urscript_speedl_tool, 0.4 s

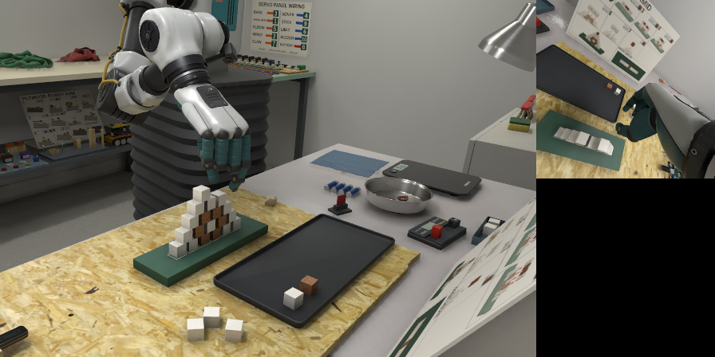R -51 237 628, 1 100 0, 75 0 -67, 14, tips 15 26 124, 15 68 125, 7 43 73, -10 41 63, -22 40 56. Base. Camera 399, 2 35 94, 100 -6 0

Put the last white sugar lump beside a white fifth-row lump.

speedl(in_tool([-0.005, 0.145, 0.016, 0.00, 0.00, 0.15]), a=5)
rq_move(218)
set_thumb([0.000, 0.000, 0.000])
set_index([0.000, 0.000, 0.000])
set_middle([0.000, 0.000, 0.000])
set_ring([0.000, 0.000, 0.006])
set_little([0.002, 0.000, 0.004])
set_base([0.000, 0.000, 0.000])
